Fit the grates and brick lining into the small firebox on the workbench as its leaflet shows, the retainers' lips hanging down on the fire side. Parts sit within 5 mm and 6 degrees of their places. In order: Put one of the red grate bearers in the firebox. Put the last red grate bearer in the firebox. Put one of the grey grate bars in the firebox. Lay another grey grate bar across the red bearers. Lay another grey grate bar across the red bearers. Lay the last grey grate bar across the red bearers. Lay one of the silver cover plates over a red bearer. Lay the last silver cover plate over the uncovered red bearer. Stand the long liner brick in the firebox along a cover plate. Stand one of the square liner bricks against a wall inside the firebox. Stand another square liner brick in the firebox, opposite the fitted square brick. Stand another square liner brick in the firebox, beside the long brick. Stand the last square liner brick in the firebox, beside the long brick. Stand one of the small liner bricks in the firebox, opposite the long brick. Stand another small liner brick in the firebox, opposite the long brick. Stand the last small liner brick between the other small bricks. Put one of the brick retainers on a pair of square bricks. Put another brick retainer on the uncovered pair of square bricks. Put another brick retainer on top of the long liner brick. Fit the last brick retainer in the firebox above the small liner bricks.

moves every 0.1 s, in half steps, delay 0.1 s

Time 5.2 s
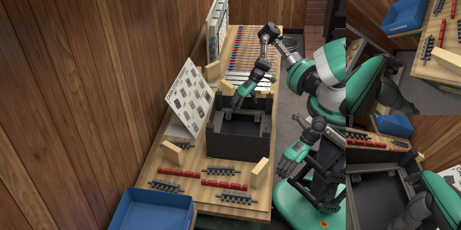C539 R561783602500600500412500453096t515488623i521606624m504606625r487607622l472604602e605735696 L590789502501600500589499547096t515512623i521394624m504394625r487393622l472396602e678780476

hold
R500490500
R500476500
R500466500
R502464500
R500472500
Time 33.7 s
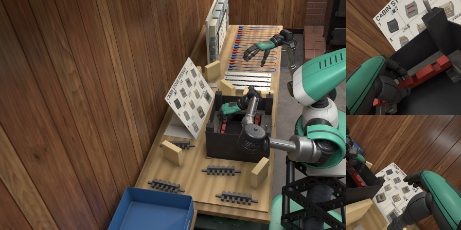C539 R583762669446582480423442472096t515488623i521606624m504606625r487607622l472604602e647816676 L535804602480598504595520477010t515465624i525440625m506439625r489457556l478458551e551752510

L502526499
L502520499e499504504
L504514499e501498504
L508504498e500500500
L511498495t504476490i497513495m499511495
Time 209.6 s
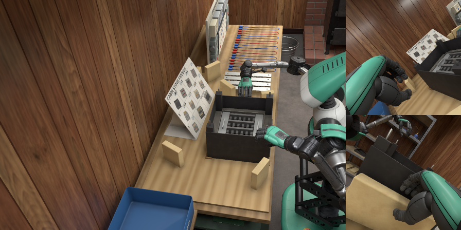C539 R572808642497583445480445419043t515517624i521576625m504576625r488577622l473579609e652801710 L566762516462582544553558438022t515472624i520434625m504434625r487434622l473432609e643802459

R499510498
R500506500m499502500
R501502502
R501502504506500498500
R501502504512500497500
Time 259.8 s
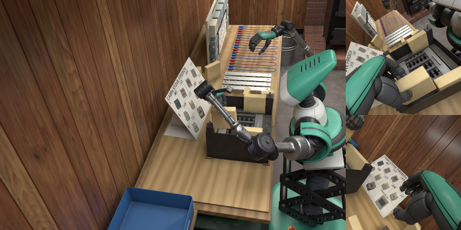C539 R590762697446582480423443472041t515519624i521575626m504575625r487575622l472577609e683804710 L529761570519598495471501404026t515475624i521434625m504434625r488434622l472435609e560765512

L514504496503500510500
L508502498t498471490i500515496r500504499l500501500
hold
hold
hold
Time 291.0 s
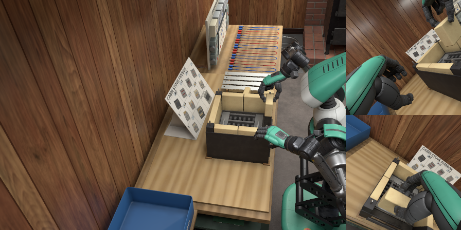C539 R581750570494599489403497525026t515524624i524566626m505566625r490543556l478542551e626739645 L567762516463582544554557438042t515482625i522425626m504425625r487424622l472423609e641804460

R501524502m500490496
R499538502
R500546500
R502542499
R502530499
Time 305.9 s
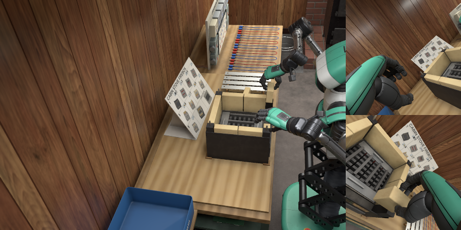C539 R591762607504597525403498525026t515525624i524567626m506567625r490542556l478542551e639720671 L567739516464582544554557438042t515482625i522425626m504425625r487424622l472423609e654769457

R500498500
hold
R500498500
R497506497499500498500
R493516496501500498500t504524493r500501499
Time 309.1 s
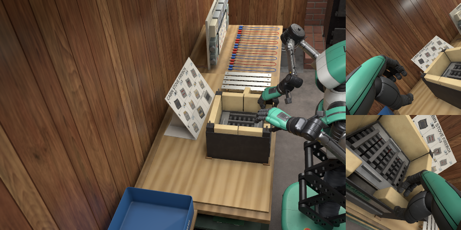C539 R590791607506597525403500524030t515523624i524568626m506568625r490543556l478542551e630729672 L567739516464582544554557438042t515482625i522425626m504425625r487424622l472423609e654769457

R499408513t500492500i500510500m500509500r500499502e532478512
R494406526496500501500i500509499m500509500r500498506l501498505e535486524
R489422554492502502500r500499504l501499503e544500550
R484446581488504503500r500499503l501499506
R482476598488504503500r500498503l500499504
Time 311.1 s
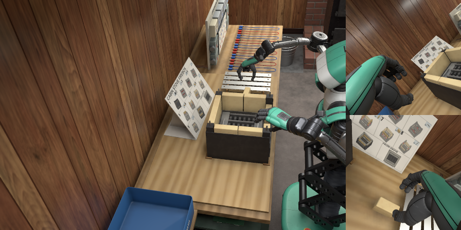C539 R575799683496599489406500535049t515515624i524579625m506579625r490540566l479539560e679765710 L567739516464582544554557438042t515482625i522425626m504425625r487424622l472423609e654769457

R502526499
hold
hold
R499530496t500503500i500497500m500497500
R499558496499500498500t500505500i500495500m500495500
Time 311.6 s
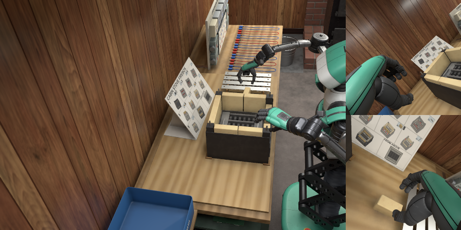C539 R575803683495599489406499535049t515515624i524579625m506579625r490540566l479539560e680766711 L567739516464582544554557438042t515482625i522425626m504425625r487424622l472423609e654768457

R499572496m500495500
R499566498t500504500i500495500m500495500
R499550498t500504500i500496500m500495500
R500528500i500496500m500495500e501498502
R502512499t499504500i500496500m500495500
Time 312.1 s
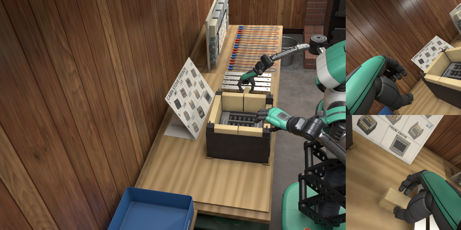C539 R574820682497599489406501535033t516522624i524571625m506570625r490540566l479539560e679768711 L567739516464582544554557438042t515482625i522425626m504425625r487424622l472423609e654768457

Rt499504500i500496500m500495500
Rt500499500i500496500m500498500
Ri500498500m500500499
R500500500t501510498i499497499m500496498r500500499l500500499
Rt501520495i498493498m500491497r500500497l500500497
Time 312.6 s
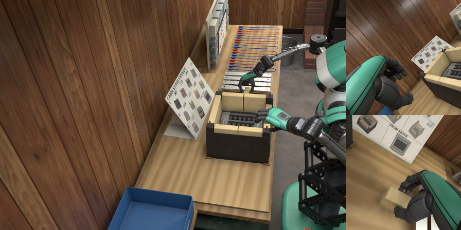C539 R575820682496599489406500535031t515522624i524567625m506568625r490540566l479539560e680768711 L567739516464582544554557438042t515482625i522425626m504425625r487424622l472423609e654768457

Rt502526493i498489497m500488496l501500497
R500498500t502523493r500500497
Rt502523493m499487496r500500497l501501498
Ri499489497l501500498
R500492500r500500497l500500498
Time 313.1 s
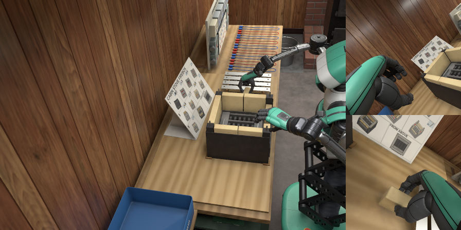C539 R575820682496599489406501535026t515525624i523567625m506567625r491540561l479540556e679768711 L567739516464582544554557438042t515482625i522425626m504425625r487424622l472423609e654768457

R500484500r500500497l500500498
R500472500
R500460500m500488495r499501498l500501498
R500434500
R499412498
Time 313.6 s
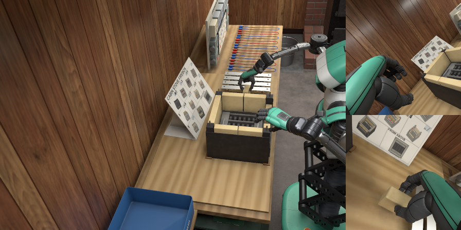C539 R575814683496599489406501535026t515525624i524567625m506567625r490541558l479540553e680767711 L567739517464582544554557438042t515482625i522425626m504425625r487424622l472423609e654768457

R499394498r500501499l500501499
R500386494500498500500
R501384481e482464494
R503388464r500501499e473456493
R507396447500498500500e471458491
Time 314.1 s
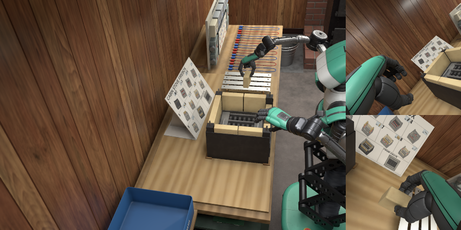C539 R575786680496599489406500534026t515525624i524567625m507567625r490542557l478542552e677762710 L567739517464582544554557438042t515482625i522425626m504425625r487424622l472423609e654768457

R508408430e466456488
R510426413500498500500e461456485
R511438400500496500500e460452482
R511454394498496501500e459454478
R512464389499496502500e456454472
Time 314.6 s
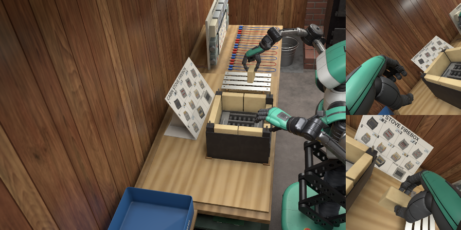C539 R577766659496599489405500532026t515525624i524567625m507567625r490542556l478542551e667750706 L567739517464582544554557438042t515482625i522425626m504425625r487424622l472423609e654768457

R514472387e455452469
R514476387500496500500e451450461
R514478387e449450455
R514482387500496500500e449450449
R513480385e452448442
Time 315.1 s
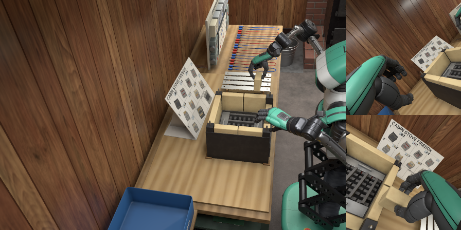C539 R581760629496599489405499530026t515525624i524567625m507567625r490542556l478542551e655737697 L567739516464582544554557438042t515482625i522425626m504425625r487424622l472423609e654769457

R514480387498496501500e454450436
R514484387499496502500e457454431
R514486387i499490497m499487494r500501500l500500499e458458426
R514496395500496500500e462466425
R512506410e471474435
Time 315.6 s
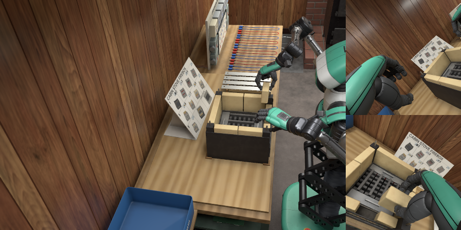C539 R584757599495599489404498527026t515525624i524567625m506566625r490543556l478542551e642724679 L567739516464582544554557438042t515482625i522425626m504425625r487424622l472423609e654769457

R508522444498498501500
R504532476
R501524498
hold
hold
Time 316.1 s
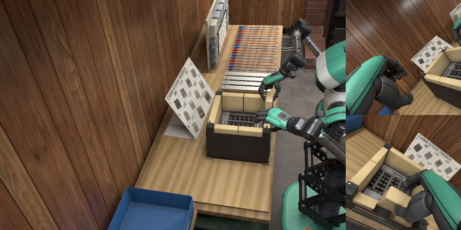C539 R586763589495599489403498526026t516525624i524567625m506566625r490543556l478542551e637721670 L567739516464582544554557438042t515482625i522425626m504425625r487424622l472423609e654769457

hold
R501516504496498501500
R502536508492498502500
R501546512488498503500
R501542512488498503500
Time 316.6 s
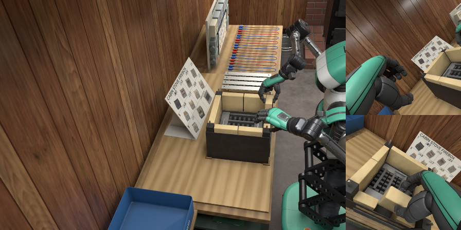C539 R586768589494599485403498525026t516525624i524567625m506566625r490543556l478542551e637723673 L567739516464582544554557438042t515482625i522425626m504425625r487424622l472423609e654769457

R501536510490498503500
R502528506494498502500e503512518
R501524502e503504510
R502520501498500501500
R503512503
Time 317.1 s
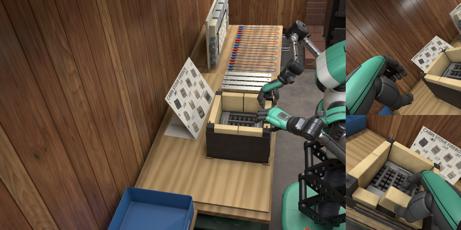C539 R586777591493597479403498523026t516525624i524567625m506566625r490543556l478542551e637728678 L567739516464582544554557438042t515482625i522425626m504425625r487424622l472423609e654769457

R502502508502500499500
R500498500510500497500
R497500490517500495500
R498504484517500495500
R499508488512500497500
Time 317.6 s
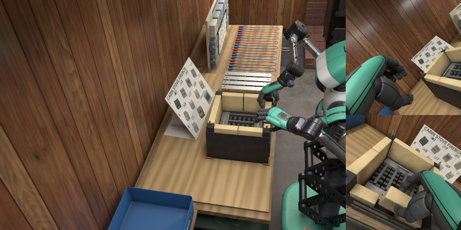C539 R586779591495599487403498523026t516525624i524567625m506566625r490543556l478542551e635727676 L567739517464582544554557438042t515482625i522425626m504425625r487424622l472423609e654769457

hold
R500500500
R501498502500500500500
Rt500524493
R502500499
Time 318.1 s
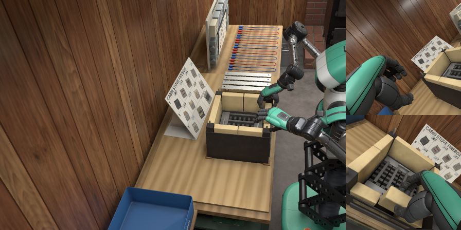C539 R585780590496599490403498523026t516525624i524567625m506566625r490543556l478542551e633726672 L567739517464582544554557438042t515482625i522425626m504425625r487424622l472423609e654769457

R501514498
R501532498
R504544499
R506548498e490508494
R504542499e490508494
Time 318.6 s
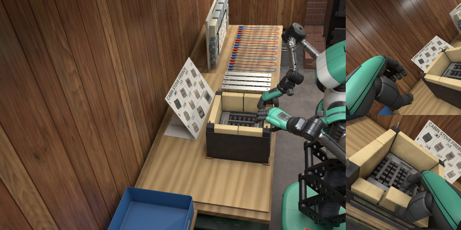C539 R586788589496599490403498523026t515525624i524566625m506566625r490543556l478542551e632728672 L567739516464582544554557438042t515482625i522425626m504425625r487424622l472423609e654769457

R502532499e493506496
R502522499
R502518499
R502512501
R502510501
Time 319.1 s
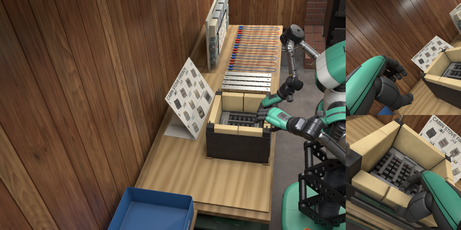C539 R586796589496599490403498523026t515525624i524567625m506566625r490543556l478542551e629729671 L567739516464582544554557438042t515482625i522425626m504425625r487424622l472423609e654769457

hold
R502500499
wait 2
Rt501512497i499495499m500493497
R500494500t500499500i500499500m500499500
R500478500i500501500m500501500
R500458500t500499500i500502500m500501500
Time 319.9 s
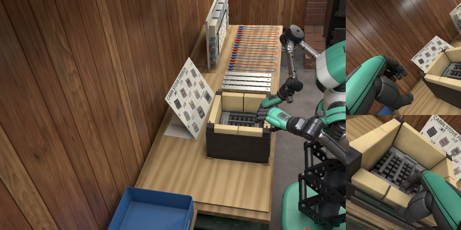C539 R586796589496599490403499523028t515524624i524567625m506567625r490543556l478542551e629730671 L567739516464582544554557438042t515482625i522425626m504425625r487424622l472423609e654769457

R502434499t500499500i500502500m500502500
R502416501t500497500i500504500m500504500r500500501l500500501e524476504
R500402506502496499500t500494500i500506500m500507500r500498503l500499503e529474509
R498398517502490499500t500496500r500497504l501497504e532482519
R497412542502482499500r500499505l501499504e536504542
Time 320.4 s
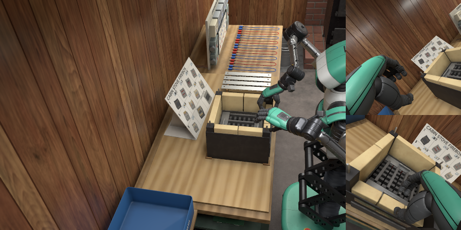C539 R586778590496599490403498522036t515520625i524572625m506572625r490542557l478541552e634725672 L567739516463582544554557438042t515482625i522425626m504425625r487424622l472423609e654768457

R494430570504474499500r500499503e542522565
R491462593506466498500l500500502e544542581
R490488602506462500500r500500502l500500502e547556585
R492510603506462500500r500500502e550566580
R493522601506462500500l500500502e552570571
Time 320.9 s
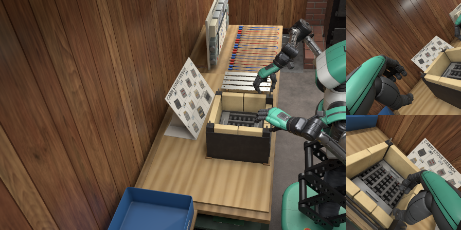C539 R584764608499600493400498497042t515518625i524575625m506575625r490540562l478540556e645732689 L567739516464582544554557438042t515482625i522425626m504425625r487424622l472423609e654768457

R491530600506462500500r500500502e556568562
R491536600506462500500r500500502l500500502
R493540599507464502500
R492540597507464502500l501500501
R494542597507464502500
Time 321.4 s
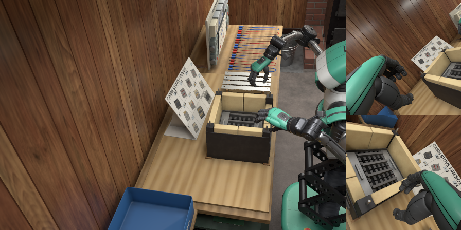C539 R582772635499600498407499463042t515518625i524575625m506575625r490540565l478540559e660750705 L567739516464582544554557438042t515482625i522425626m504425625r487424622l472423609e654769457

R494542597507462502500
R492542597507462502500
R492542597507464504500
R494544597505464505500e530520503
R494544597505462503500
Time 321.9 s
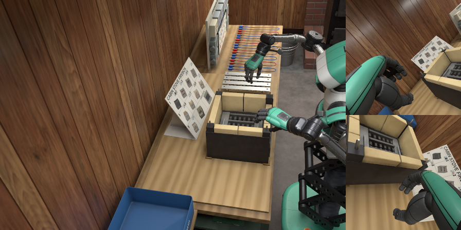C539 R580784663496600503427499432042t515518625i524575625m506575625r490540566l479540559e672763710 L567739516464582544554557438042t515482625i522425626m504425625r487424622l472423609e654769457

R495542599505462505500
R495542599505464505500
R492542597505464505500
R492542595505464505500
R494540588505466505500
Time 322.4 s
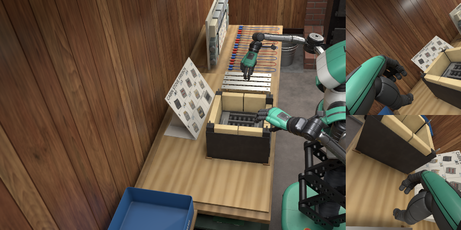C539 R578794686491600504450499413042t515518625i524575625m506575625r490540566l479540559e672766710 L567739516464582544554557438042t515482625i522425626m504425625r487424622l472423609e654769457

R496534580503470503500
R497526561503476503500
R497520544503482503500e481496497
R498510525502490501500
hold
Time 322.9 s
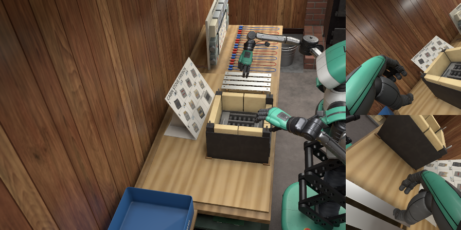C539 R577803705487599503473499404042t515518625i524575625m506575625r490540566l479540559e666767709 L567739517464582544554557438042t515482625i522425626m504425625r487424622l472423609e654769457

hold
hold
R504530507500498500500
R505562513
R505584513500498500500
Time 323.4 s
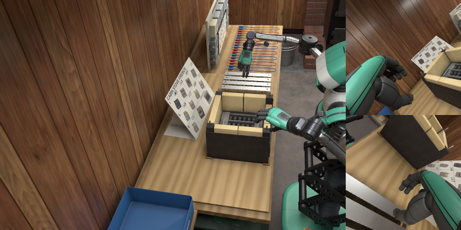C539 R577805706486599503475500403042t515518625i524575625m506575625r490540566l479540559e665767709 L567739516464582544554557438042t515482625i522425626m504425625r487424622l472423609e654769457

R503586510502498499500
R502570506
R501548502
R502530499
R502522499
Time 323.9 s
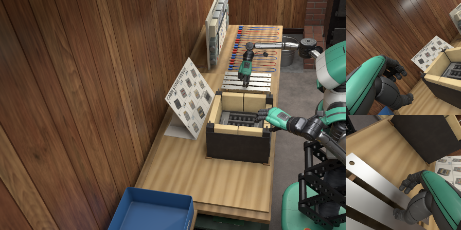C539 R577824709487599504477501403042t515518625i524575625m506575625r490540566l479540559e665772710 L567739516464582544554557438042t515482625i522425626m504425625r487424622l472423609e654769457

R500514500
hold
Ri500501501
Ri500502501
R501506502
R500502500
R499498496i500503501
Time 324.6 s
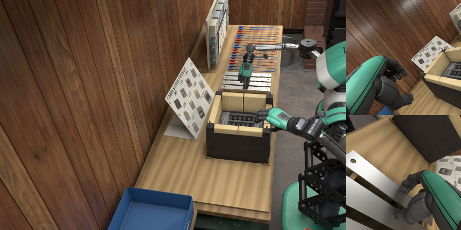C539 R578826709486599503476500403041t515518625i523574625m506575625r490540566l479540559e666773710 L567739516464582544554557438042t515482625i522425626m504425625r487424622l472423609e654769457

R495498487
R494498477
R494504479
R497510488i500499499e498494499
R499516496
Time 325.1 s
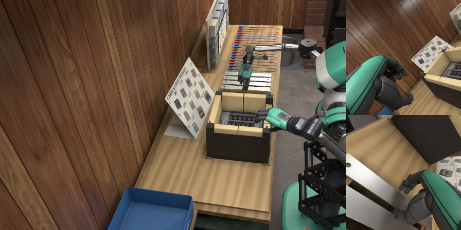C539 R576826705487599504476501403043t515518625i523577626m506575625r490540566l479540559e666773710 L567739516464582544554557438042t515482625i522425626m504425625r487424622l472423609e654769457

R499514498
R502512499
hold
hold
hold
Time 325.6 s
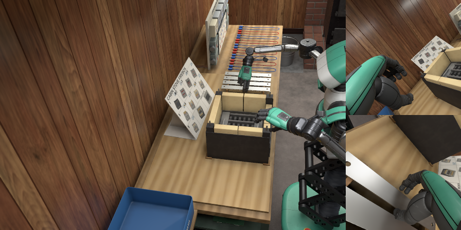C539 R576829704487599504476501403042t514518624i523575625m506575625r490540566l479540559e665773709 L567739516464582544554557438042t515482625i522425626m504425625r487424622l472423609e654768457

Ri500498500m500497500
Ri500496500m500495500
Ri500496500
Ri500496500m500495500
Ri500496500m500495500
